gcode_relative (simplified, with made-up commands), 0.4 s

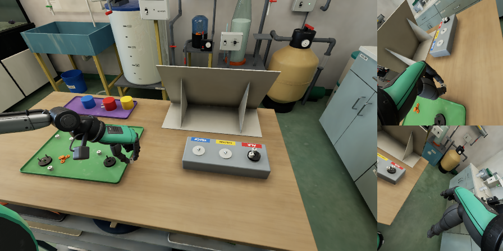R 381 -321 257, -1 0 -100, 100 0 -1, 96, tips 15 -12 123, 21 106 124, 4 106 125, -13 107 122, -28 104 102. L 389 308 79, 2 -1 -100, -71 70 -2, 2, tips 15 -33 125, 16 -56 126, 6 -44 67, -10 -41 60, -22 -41 54. Base. Head 17 39. Camera 103 25 531, 71 23 -67, 30 -96 -1

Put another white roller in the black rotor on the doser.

T2 G91 G1 X31.2 Y-86.6 Z18.3 A-0.2 B-0.4 C4.0 S0.0
